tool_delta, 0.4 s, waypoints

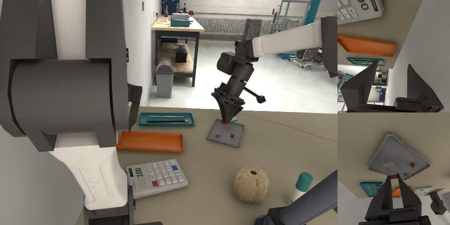R 223 380 681, -39 90 -17, 40 0 -92, 19. L -136 319 510, -4 85 53, -100 -8 4, 75. Camera 425, 2 47 88, 100 -3 0

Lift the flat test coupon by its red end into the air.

R493503505484494467490
